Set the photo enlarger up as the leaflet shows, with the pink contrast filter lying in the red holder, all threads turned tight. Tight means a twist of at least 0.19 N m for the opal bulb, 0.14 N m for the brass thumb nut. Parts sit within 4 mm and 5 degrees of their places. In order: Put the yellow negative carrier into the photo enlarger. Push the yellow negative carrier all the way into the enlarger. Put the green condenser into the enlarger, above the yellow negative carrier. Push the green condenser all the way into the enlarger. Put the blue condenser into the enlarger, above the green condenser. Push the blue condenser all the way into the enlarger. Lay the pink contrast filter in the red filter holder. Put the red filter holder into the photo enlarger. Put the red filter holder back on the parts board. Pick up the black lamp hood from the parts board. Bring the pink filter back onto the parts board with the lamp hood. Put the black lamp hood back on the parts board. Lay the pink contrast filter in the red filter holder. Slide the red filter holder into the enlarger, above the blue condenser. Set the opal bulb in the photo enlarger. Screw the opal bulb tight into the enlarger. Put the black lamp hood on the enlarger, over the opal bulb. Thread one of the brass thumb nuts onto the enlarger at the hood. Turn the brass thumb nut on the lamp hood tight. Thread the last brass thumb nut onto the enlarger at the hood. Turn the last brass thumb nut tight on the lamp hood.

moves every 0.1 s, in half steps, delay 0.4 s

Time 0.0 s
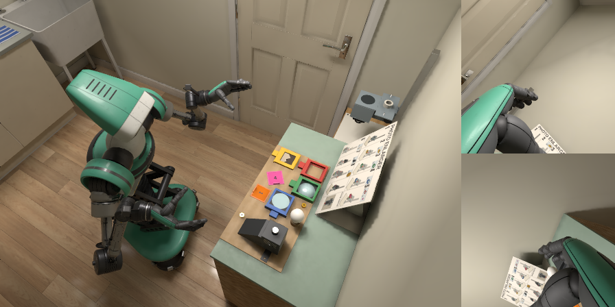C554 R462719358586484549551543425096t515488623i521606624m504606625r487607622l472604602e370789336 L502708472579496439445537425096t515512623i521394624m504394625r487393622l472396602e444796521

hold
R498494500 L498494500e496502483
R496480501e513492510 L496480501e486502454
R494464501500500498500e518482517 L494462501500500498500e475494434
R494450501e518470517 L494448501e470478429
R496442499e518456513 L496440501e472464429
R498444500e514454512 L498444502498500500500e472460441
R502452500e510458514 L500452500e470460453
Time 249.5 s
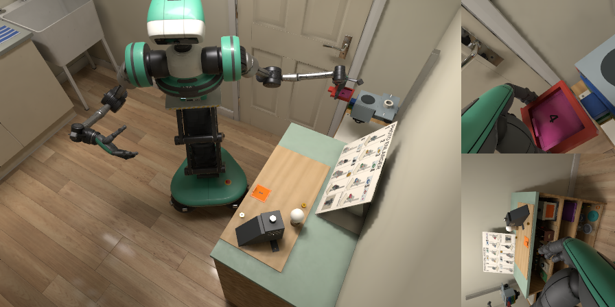C554 R385741446595484528531565431096t515488623i521606624m504606625r487607622l472604602e340763529 L638787559498600503451501413089t514504625i523399625m506400625r490457556l478458551e545756557

hold
hold
hold
L500498498
L503496496500500502500
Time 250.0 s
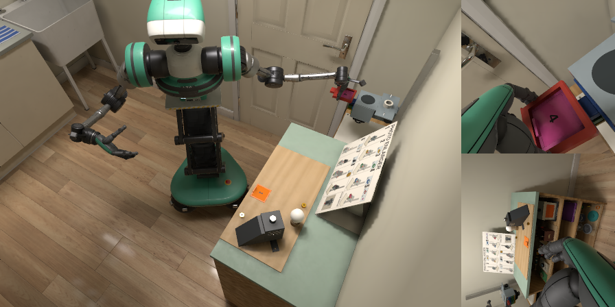C554 R385741446595484528531565431096t515488623i521606624m504606625r487607622l472604602e340763529 L639787558499600503451501413089t514504625i523399625m506400625r490457556l478458551e546756556

L505496493
L507496491
L507498491
L509498491
L509498493
L507498497
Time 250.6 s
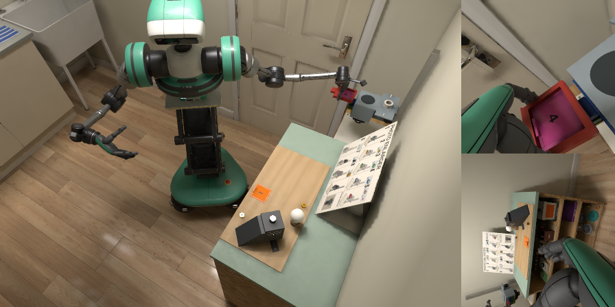C554 R385741446595484528531565431096t515488623i521606624m504606625r487607622l472604602e340763529 L640786557498600502451501413089t514504625i523399625m506400625r490457556l478458551e547755555

hold
hold
hold
hold
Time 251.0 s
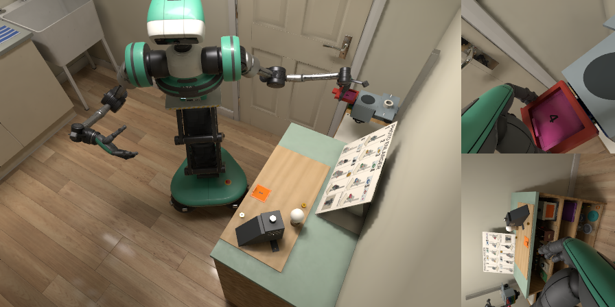C554 R385741446595484528531565431096t515488623i521606624m504606625r487607622l472604602e340763529 L641786555498600502451501413089t514504625i523399625m506400625r490457556l478458551e549754554

L502500498
L507500495502500502500
L511498493
L511498492
L511500493
L511498493
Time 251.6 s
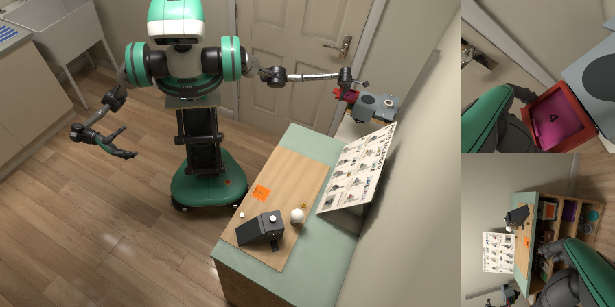C554 R385741446595484528531565431096t515488623i521606624m504606625r487607622l472604602e340763529 L642786555498600502451501413089t514504625i523399625m506400625r490457556l478458551e550754553

hold
hold
hold
L502498498
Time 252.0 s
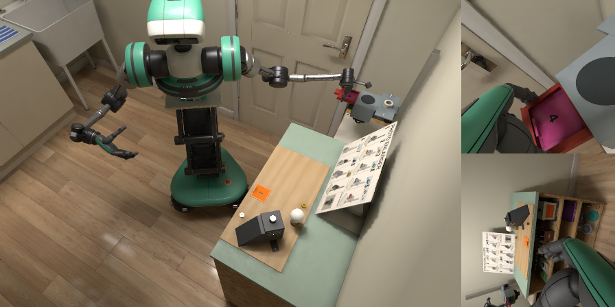C554 R385741446595484528531565431096t515488623i521606624m504606625r487607622l472604602e340763529 L644786554497600503451501413089t514504625i523399625m506400625r490457556l478458551e552752552

L509498495
L515500492
L518500488
L520500487
L522498487500500498500
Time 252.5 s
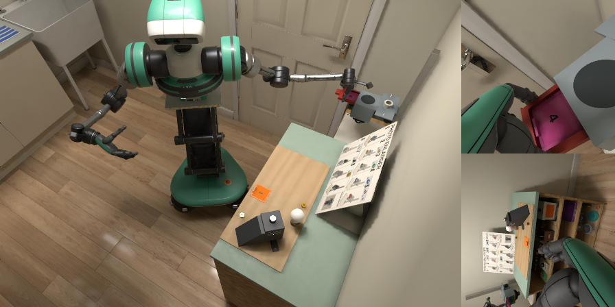C554 R385741446595484528531565431096t515488623i521606624m504606625r487607622l472604602e340763529 L645786553497600503451501413089t514504625i523399625m506400625r490457556l478458551e553751551

L522498489
L520498489
L516498490
L511500493
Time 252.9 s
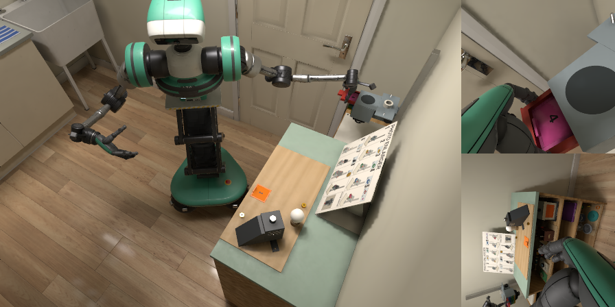C554 R385741446595484528531565431096t515488623i521606624m504606625r487607622l472604602e340763529 L649786551496600503451501413089t514504625i523399625m506400625r490457556l478458551e556748548

hold
hold
hold
L500498500500502500500t501481502i500509502m500510501
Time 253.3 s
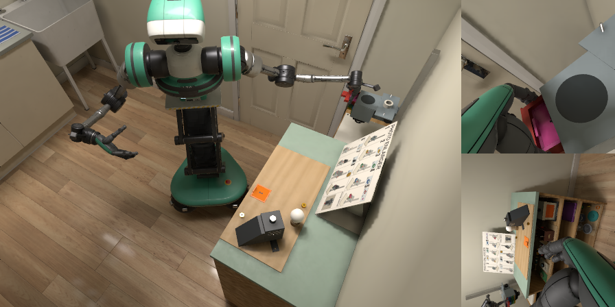C554 R385741446595484528531565431096t515488623i521606624m504606625r487607622l472604602e340763529 L653786549497600503451501413089t514504625i523399625m506400625r490457556l478458551e559745545

Lt500501500i500501500m500501500
Li500499500m500499500
Lt500501500i500498500m500498500
L500488500t500500501m500498500
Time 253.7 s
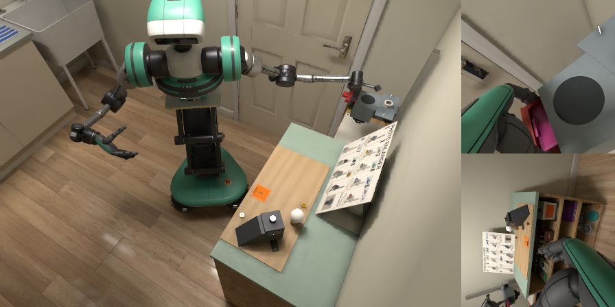C554 R385741446595484528531565431096t515488623i521606624m504606625r487607622l472604602e340763529 L653786548497600503451501413090t515504625i523399625m506400625r490457556l478458551e559745545

L498474500498498500500t500501500i500498499m500497500
L492464499497500495500t500504499m500496500r500502504l500501503
L484464500493500489500r500501503e482518528
L472478500489500480500t501504499r500502507l501502506
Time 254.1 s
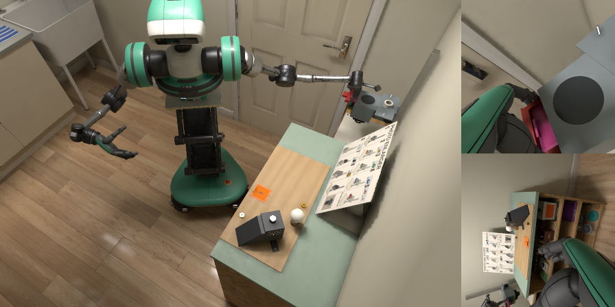C554 R385741446595484528531565431096t515488623i521606624m504606625r487607622l472604602e340763529 L653786548497600503450501413095t514507624i523397625m506398625r490457556l478458551e559745545

L462492501484500473500r500500504l501501503
L451502501480502469500r500500504
L451504501480502467500i501496499r500500502l500500502
L452506499480500467500r500500502
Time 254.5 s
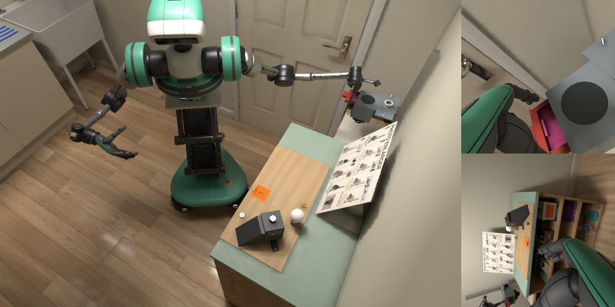C554 R385741446595484528531565431096t515488623i521606624m504606625r487607622l472604602e340763529 L651779548505600499451501413096t515511623i523398626m506394625r490458559l478460554e555749550

L452506499480500467500r500500502
L452506499480502469500r500500502l500500502
L452506499478502469500r500501501
L454508497479500467500r500501501e404536504
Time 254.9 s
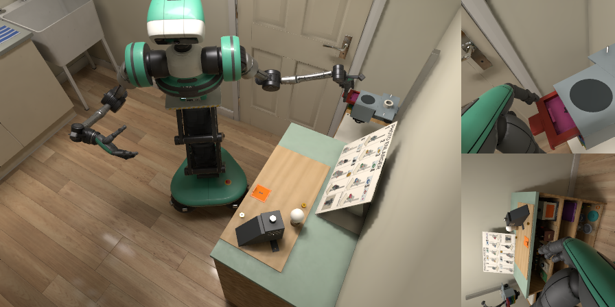C554 R385741446595484528531565431096t515488623i521606624m504606625r487607622l472604602e340763529 L642780548528595485450501413096t515512623i524396625m506394625r490459564l478461557e538763555

L454510497480500467500l501500501
L460516500484500471500
L468524499485502478500
L484536498492502487500
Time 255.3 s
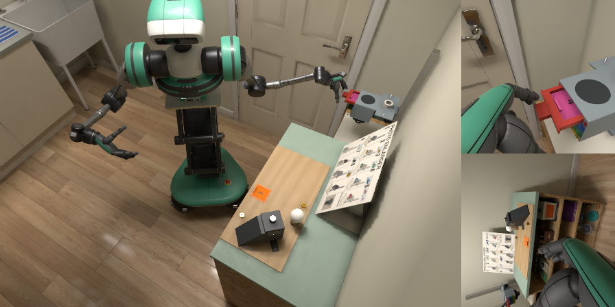C554 R385741446595484528531565431096t515488623i521606624m504606625r487607622l472604602e340763529 L633780547548583472450500413096t515512623i524395625m506394625r490459565l478461559e519772557

L501542494497500493500
L520532489
L533516482
L542502476
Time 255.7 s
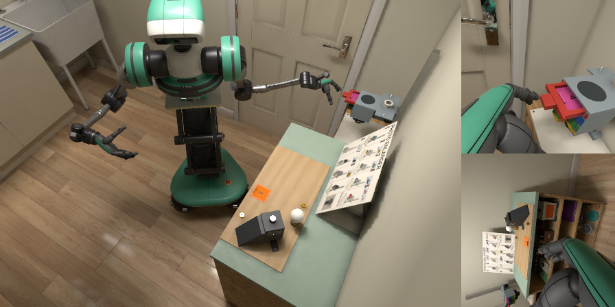C554 R384741446595484528531565431096t515488623i521606624m504606625r487607622l472604602e340763529 L627785547561571464449500414096t515512623i524395625m506394625r490459566l479461560e504776556

L544498474
L540498477e542496492
L535500481
L526500486
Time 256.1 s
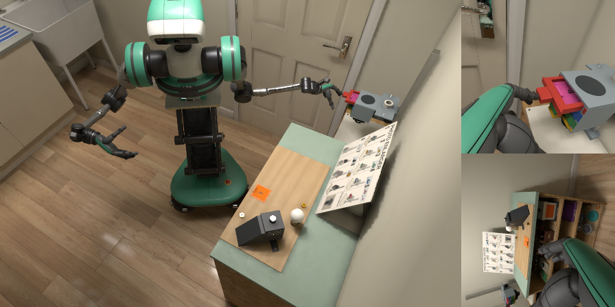C554 R385741446595484528531565431096t515488623i521606624m504606625r487607622l472604602e340763529 L632789543561570464450500414096t515512623i524395625m506394625r490459566l479461560e508777552

L518498488
L504496499
L491494507
L469488518
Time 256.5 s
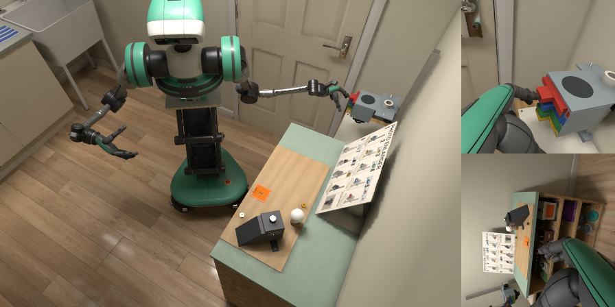C554 R385741446595484528531565431096t515488623i521606624m504606625r487607622l472604602e340763529 L640789539561570464450500414096t515512623i524395625m506394625r490459566l479461560e516776550

L454484526
L454482526
L465486519
L480494511
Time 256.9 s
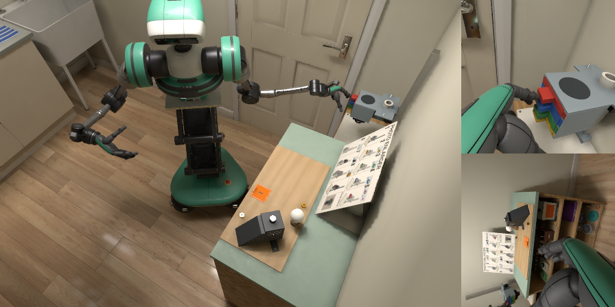C554 R385741446595484528531565431096t515488623i521606624m504606625r487607622l472604602e340763529 L638788540561570464450500414096t515512623i524395625m506394625r490459566l479461560e514776550

hold
hold
hold
L498498486500502500500t500497501i500503501m500503500
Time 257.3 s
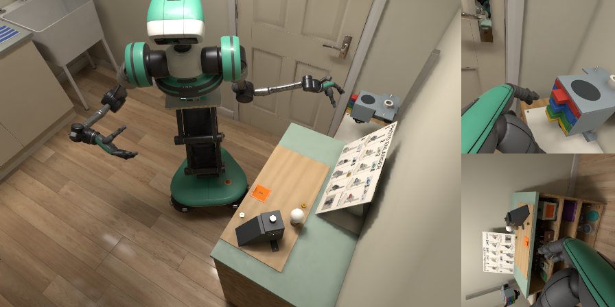C554 R384741446595484528531565431096t515488623i521606624m504606625r487607622l472604602e340763529 L630785544562570464450500414096t515512623i524395625m506394625r490459566l479461560e507777553

L495496467500504500500t500492501i500509501m500509500e499500496
L488494440498508500500t500488501i500512500m500512500e496504487
L484494417498510500500t500494500m500511500e495506477
L480494400500512500500t500495500i500502499m500505500e494510469
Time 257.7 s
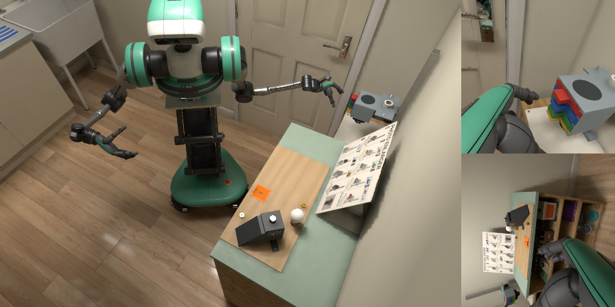C554 R385741446595484528531565431096t515488623i521606624m504606625r487607622l472604602e340763529 L630785544561570464449500414096t515512623i524395625m506394625r490459566l479461560e507777553

L477492394500512498500t500496500i500501500m500502500e495510467
L475492393498514498500t500497500m500501500e493508467
L473492395498514500500e495508465
L471492395498514500500e495506465
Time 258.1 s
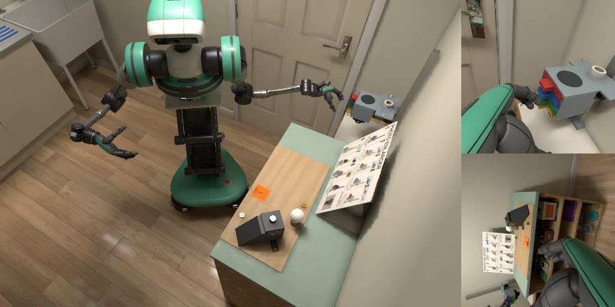C554 R385741446595484528531565431096t515488623i521606624m504606625r487607622l472604602e340763529 L627784528559570460444500417080t515502624i524407625m506407625r490459566l479461560e506778549

L469492394498514500500e495506465
L467492394498514500500e495504465
L464492396498514498500e505502480
L462492396498514498500e525496510
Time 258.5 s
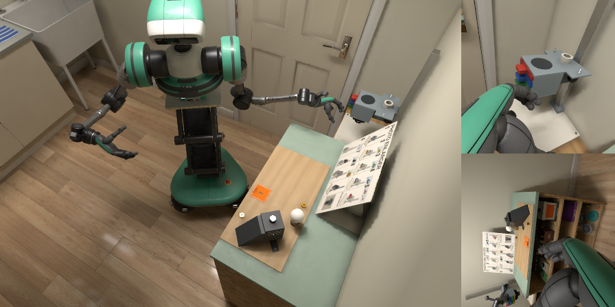C554 R385741446595484528531565431096t515488623i521606624m504606625r487607622l472604602e340763529 L621782506556569454436500423076t516499624i524408625m506408625r490459566l479461560e505780541

L462490398498516500500e544490529
L460492399500516500500e558484531
L458494401500514500500e553488512
L454494400498514500500e533494482
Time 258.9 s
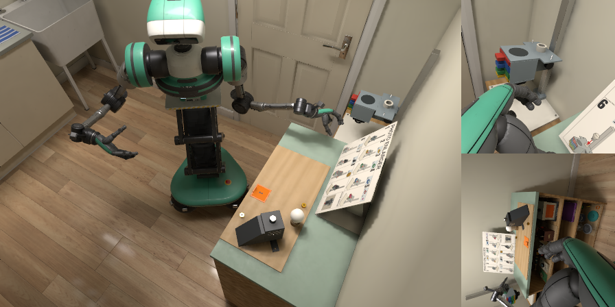C554 R384741446595484528531565431096t515488623i521606624m504606625r487607622l472604602e340764529 L614781484552568448430500429076t516499624i524408625m506408625r490459566l479461560e507780538

L452492400498516500500e514500462
L452490400498516500500e507502452
L451492404498514500500e505502450
L449492406498514500500e501500448
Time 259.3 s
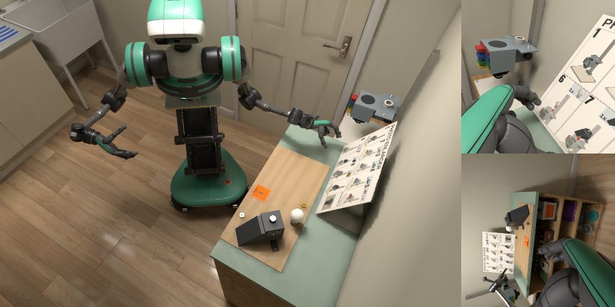C554 R385741446595484528531565431096t515488623i521606624m504606625r487607622l472604602e340763529 L605779463547568443423500436076t516499624i524408625m506408625r490459566l479461560e516778539

L447492406498514500500e499498447
L445490405498514500500e497496447
L443492407498514500500e495494447
L440492409498514500500e492492446
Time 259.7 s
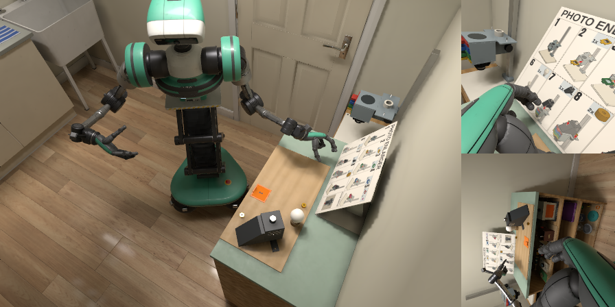C554 R385741446595484528531565431096t515488623i521606624m504606625r487607622l472604602e340763529 L595777443542567438417500444076t516499624i524408625m506408625r490459566l479461560e517778529

L438492408498514500500e490492446
L438490410498514500500e494490447
L436492412498514500500e505486450
L436492414498514500500e511482453
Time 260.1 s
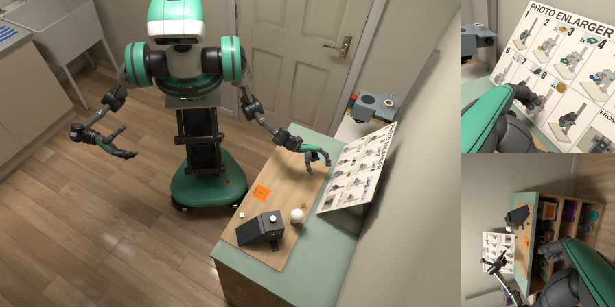C554 R385741446595484528531565431096t515488623i521606624m504606625r487607622l472604602e340763529 L583776424536566434412500452076t516499624i524408625m506408625r490459566l479461560e516777518

L435492416500514500500e501480450
L435492420500514500500
L438492426498514500500e492480454
L452494443498510500500e509482467
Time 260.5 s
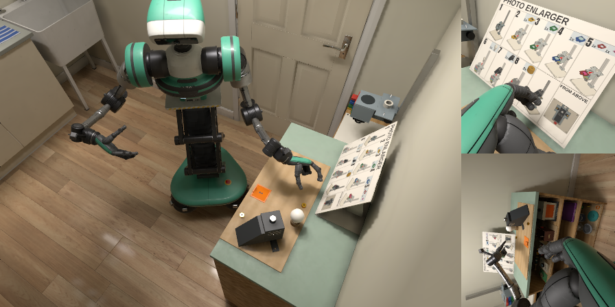C554 R384741446595484528531565431096t515488623i521606624m504606625r487607622l472604602e340763529 L571774407531565431408500460076t516499624i524408625m506408625r490459566l479461560e516775510

L471496464498506500500e511486477
L486500484
L497498495
hold
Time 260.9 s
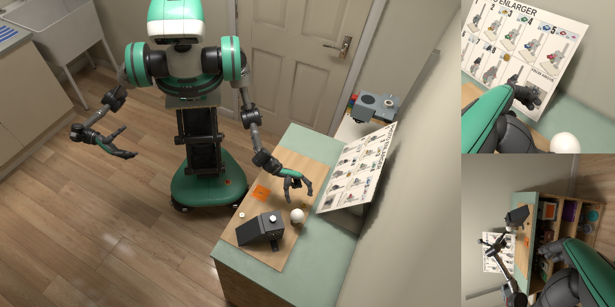C554 R384741446595484528531565431096t515488623i521606624m504606625r487607622l472604602e340763529 L557772390524564427405500469076t516499624i524408625m506408625r490459566l479461560e515770498

hold
hold
L499504496
L497510490
L497520481
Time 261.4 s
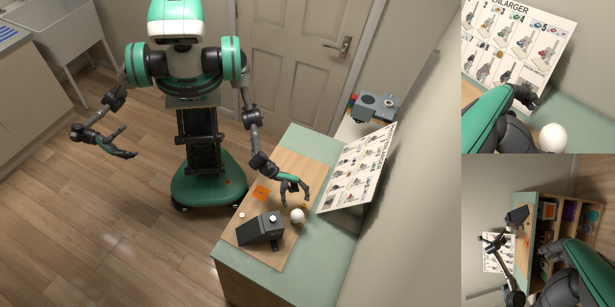C554 R385741446595484528531565431096t515488623i521606624m504606625r487607622l472604602e340763529 L555772388523564427405500470076t516499624i524408625m506408625r490459566l479461560e516769496

L497526475502502500500
L498532473
L499532476
L503530478
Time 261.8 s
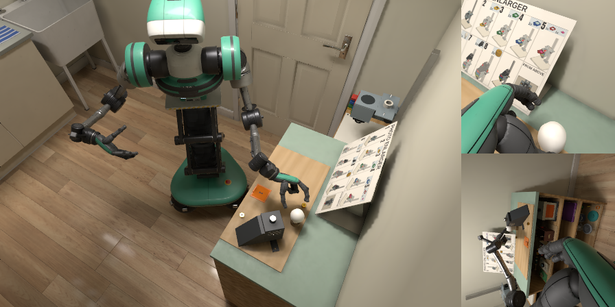C554 R385741446595484528531565431096t515488623i521606624m504606625r487607622l472604602e340763529 L555774386523564427405500470076t516499624i524408625m506408625r490459566l479461560e515769495

L505526482
L504520488
L503512494500500502500
hold
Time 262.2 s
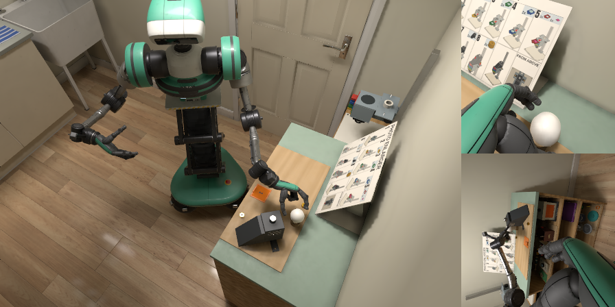C554 R385741446595484528531565431096t515488623i521606624m504606625r487607622l472604602e340763529 L554781381523565427404500471076t516499624i524408625m506408625r490459566l479461560e514767492

hold
L500500500
hold
Lt499496500i500504500m500503500
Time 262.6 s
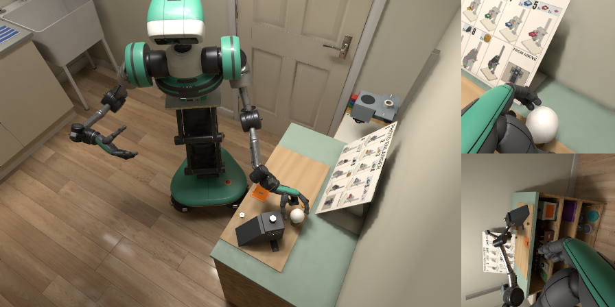C554 R385741446595484528531565431096t515488623i521606624m504606625r487607622l472604602e340763529 L555784379522565427404500471076t516499624i524408625m506408625r490459566l479461560e514766491

Lt499494500i500506500m500505500
Li500506500m500505500
Lt500494500i500506500m500505500
Lt500495500i500506500m500505500
Lt500495500i500506500m500505500
Lt500495500i500505500m500505500
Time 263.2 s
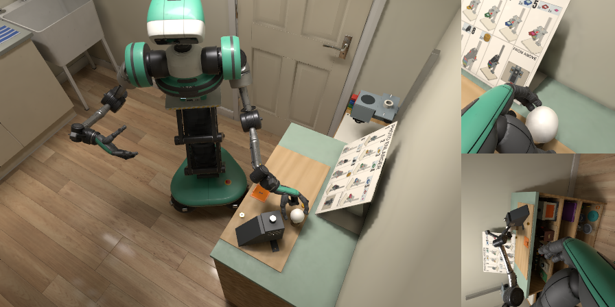C554 R385741446595484528531565431096t515488623i521606624m504606625r487607622l472604602e340763529 L555784379522565427404500471067t515494624i524413625m506412625r490459566l479461560e514766491

Lt500496500i500500501m500505500
Lt500496500i500499500m500505500
Lt500496500m500505500
Lt500498500i500502500m500501500
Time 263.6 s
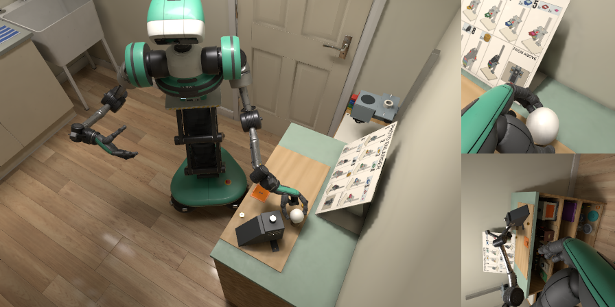C554 R385741446595484528531565431096t515488623i521606624m504606625r487607622l472604602e340763529 L555784379522565427404500471055t515489624i524419625m506417625r490459566l479461560e514766491

Lt501491499i499505500m500504499r500500498l500500498
Lt501485498i499508499m500507498r500500497
Lt501483498i499508499m500509498l501500497
L500498500t501482498i499510499m500510498r500500497
L500492500r500500497l501500498
L500484500l500500498
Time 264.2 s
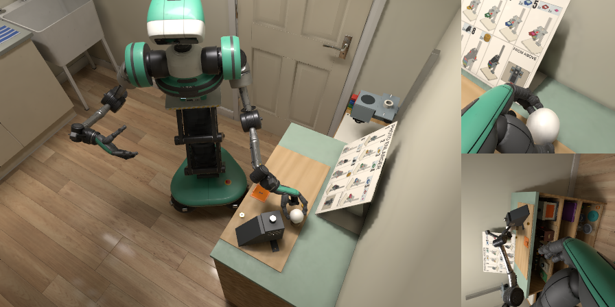C554 R385741446595484528531565431096t515488623i521606624m504606625r487607622l472604602e340763529 L555784379522565427404500471052t515486624i524419626m506420625r490459566l479461559e514766491

L500472500t501482497r500500497l500500498
L500460500
L496442501i500508499r500499497l500499498
L491428505e505492493
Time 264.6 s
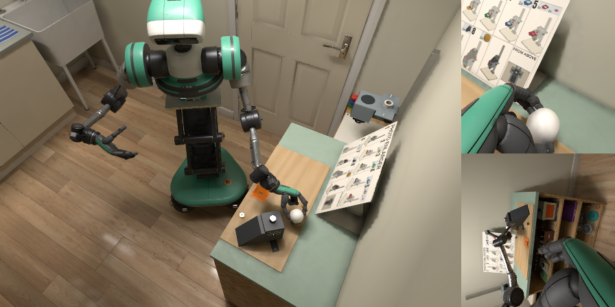C554 R385741446595484528531565431096t515488623i521606624m504606625r487607622l472604602e340763529 L555784379522565427404500471049t515485625i523421625m506421625r490460562l479461556e514766491

L476416513e503494494
L462412523r499499498l500499498e499496496
L445412531e507496497
L436414535e507494495
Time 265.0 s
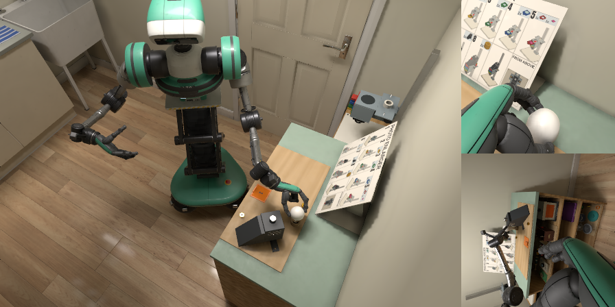C554 R385741446595484528531565431096t515488623i521606624m504606625r487607622l472604602e340763529 L554774379522565427404499471049t515485625i524421625m506421625r490459559l479460554e514765489

L432416539
L432416539r500498499l500499499
L432420537
L439426534
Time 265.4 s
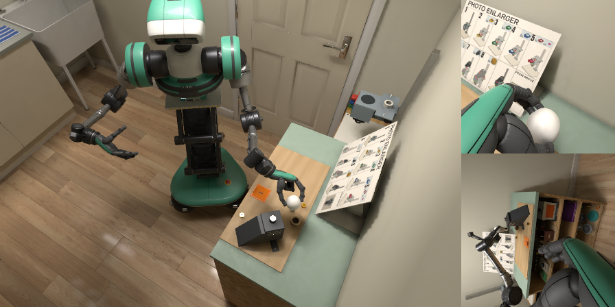C554 R385741446595484528531565431096t515488623i521606624m504606625r487607622l472604602e340763529 L546756384522565427404499471049t515485625i524421625m506421625r490458557l478459552e515764488

L452442525
L469460518
L485480508
hold
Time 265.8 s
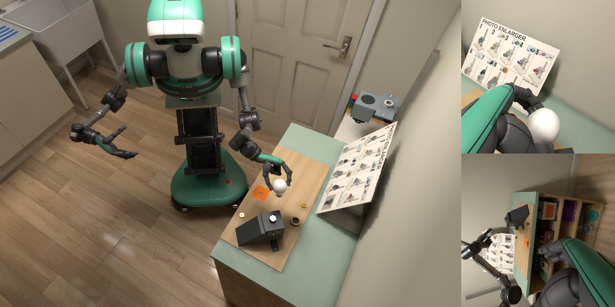C554 R385741446595484528531565431096t515488623i521606624m504606625r487607622l472604602e340763529 L532740392522565427404499471049t515485625i524421625m506421625r490457556l478458551e511762484

hold
hold
hold
B498504503
